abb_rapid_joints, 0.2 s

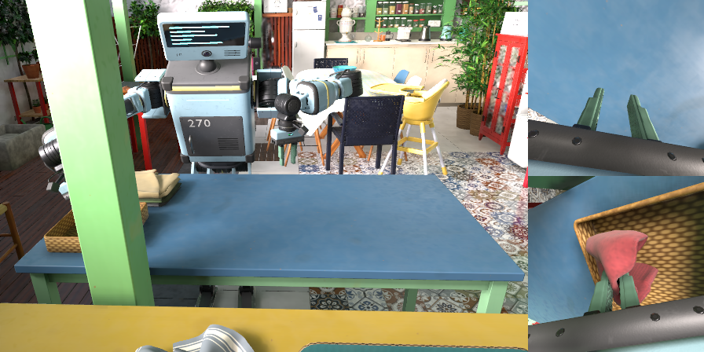R joints 107 30 -75 43 102 -85 12, 673 -273 106, 2 44 -90, -2 -90 -44, 11. L joints 145 69 -118 129 -83 83 -98, 387 312 155, 0 1 -100, 42 -91 -1, 35. Torso joints 407. Base. Camera 1756 266 663, -92 -3 -38, -2 100 -2
T_ROB_R: MoveAbsJ [106.9,30.4,-74.7,42.8,102.2,-84.9,11.8], vmax, fine, tool0;
T_ROB_R: g_MoveTo 10.9;
T_ROB_L: MoveAbsJ [145.2,68.8,-117.6,129.1,-82.9,83.4,-97.7], vmax, fine, tool0;
T_ROB_L: g_MoveTo 34.7;
Set_torso [406.6];
Set_base [0.0,0.0,0.0];

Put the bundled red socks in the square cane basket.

T_ROB_R: MoveAbsJ [105.4,30.6,-74.4,42.8,101.8,-83.7,11.0], vmax, fine, tool0;
T_ROB_R: g_MoveTo 6.4;
Set_base [0.0,0.2,0.0];
